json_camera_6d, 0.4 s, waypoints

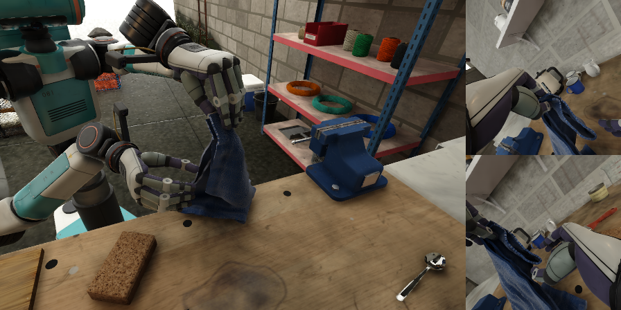R -76 42 428, 99 13 10, 2 51 -86, 45, tips 15 17 122, 21 78 123, 4 78 123, -12 79 120, -27 78 107. L -10 -51 374, 38 90 23, -67 10 74, 0, tips 16 -39 123, 22 -53 120, 3 -49 124, -13 -47 119, -28 -50 106. Camera 566, 2 -81 -58
{"right": {"position": [-0.076, 0.042, 0.428], "rotation": [0.165, -0.851, -0.498, 0.019, 0.508, -0.861], "gripper": 0.045, "thumb": [0.015, 0.017, 0.122], "index": [0.021, 0.078, 0.123], "middle": [0.004, 0.078, 0.123], "ring": [-0.012, 0.079, 0.120], "little": [-0.027, 0.078, 0.107]}, "left": {"position": [-0.010, -0.051, 0.374], "rotation": [-0.636, 0.434, -0.638, -0.669, 0.102, 0.736], "gripper": 0.000, "thumb": [0.016, -0.039, 0.123], "index": [0.022, -0.053, 0.120], "middle": [0.003, -0.049, 0.124], "ring": [-0.013, -0.047, 0.119], "little": [-0.028, -0.050, 0.106]}}

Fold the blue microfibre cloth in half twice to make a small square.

{"right": {"position": [-0.074, 0.042, 0.429], "rotation": [0.166, -0.851, -0.498, 0.022, 0.508, -0.861], "gripper": 0.045, "thumb": [0.015, 0.018, 0.122], "index": [0.021, 0.077, 0.123], "middle": [0.004, 0.078, 0.123], "ring": [-0.012, 0.078, 0.120], "little": [-0.027, 0.078, 0.106]}, "left": {"position": [-0.008, -0.051, 0.374], "rotation": [-0.634, 0.435, -0.640, -0.671, 0.102, 0.734], "gripper": 0.000, "thumb": [0.021, -0.079, 0.098], "index": [0.018, -0.030, 0.109], "middle": [0.006, -0.035, 0.116], "ring": [-0.013, -0.048, 0.119], "little": [-0.028, -0.049, 0.107]}}
